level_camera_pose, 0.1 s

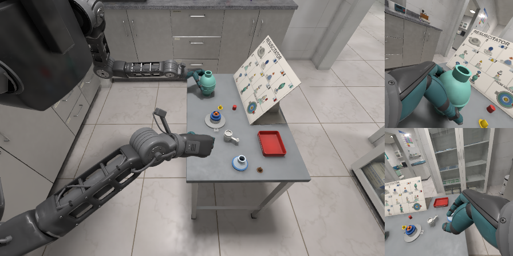R 36 497 359, 15 72 68, 98 0 -22, 10, tips 15 29 125, 15 64 125, 7 44 74, -10 40 66. L 86 673 868, 71 58 -40, -49 0 -87, 96, tips 15 12 123, 21 -106 124, 4 -106 125, -12 -107 122. Base. Camera 748, 0 78 63, 100 0 0
R509624340515572568598500478010t500500500i500500500m500500500r500500500 L521668467571558460451500413096t500500500i500500500m500500500r500500500 B500500500

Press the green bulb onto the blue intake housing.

Rt500501500 Lt500499501i500501501m500501500r500501500
